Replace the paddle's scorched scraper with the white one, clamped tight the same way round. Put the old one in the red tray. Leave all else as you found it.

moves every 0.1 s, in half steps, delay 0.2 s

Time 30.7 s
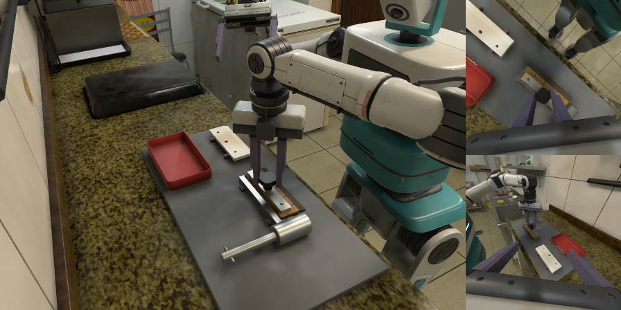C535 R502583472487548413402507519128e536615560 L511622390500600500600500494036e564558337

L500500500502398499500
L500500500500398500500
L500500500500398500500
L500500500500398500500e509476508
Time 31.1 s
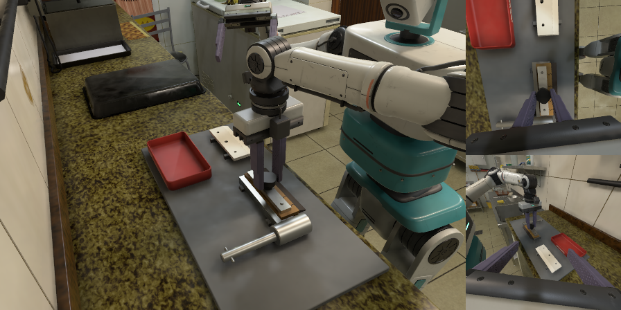C535 R502583472487548413402507519128e536615560 L511622390500600500575500566036e565553338

L500500500500398500500
L500500500500398500500
L500500500500398500500
L500500500500398500500e510474513
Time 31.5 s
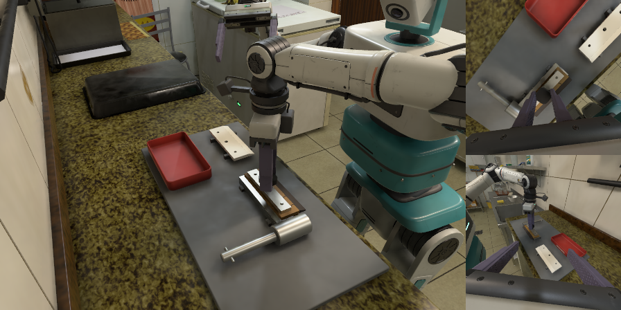C535 R502583472487548413402507519128e536615560 L511622390500600500506500600036e567549341

L500500500500398500500
L500500500500398500500
L500500500500398500500
L500500500500398500500e511472519
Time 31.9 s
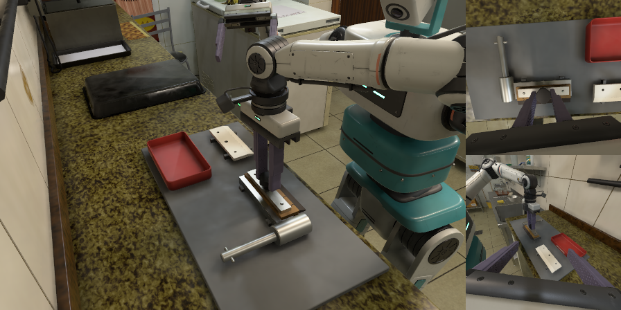C535 R502583472487548413402507519128e536615560 L511621390500600500434500575036e568543344

L500500500500398500500
L500500500500398500500
L500500500500398500500
L500500500500422500500
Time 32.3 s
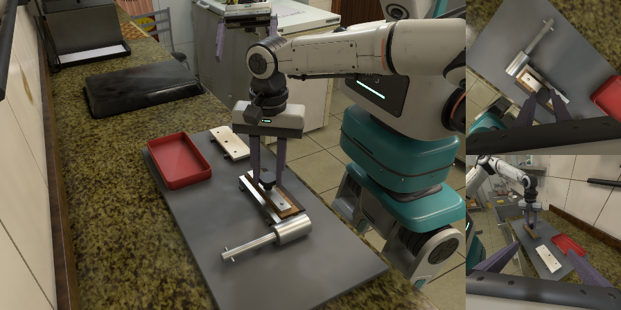C535 R502583472487548413402507519128e536615560 L511621390500600500400500506036e570537348

L500500500500464500500
L500500500500490500500
hold
hold
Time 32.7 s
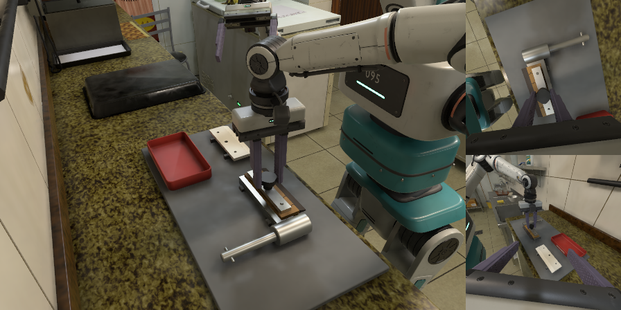C535 R502583472487548413402507519128e536615560 L511621390500600500405500470036e571535350

L500500500500502500512
hold
hold
hold
hold
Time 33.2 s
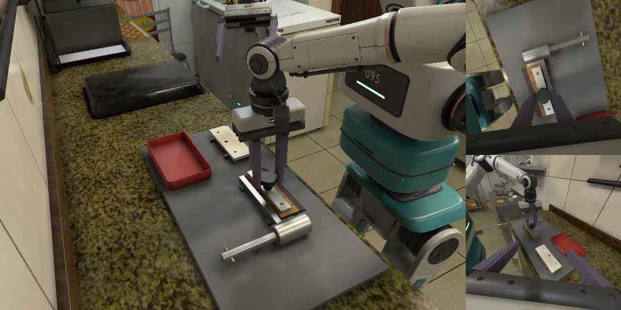C535 R502583472487548413402507519128e536615560 L511621390500600500404500470048e571535350

hold
L500500500500522500500
L500500500500564500500
L499500498500592500500
L499500498500602500500e494522481
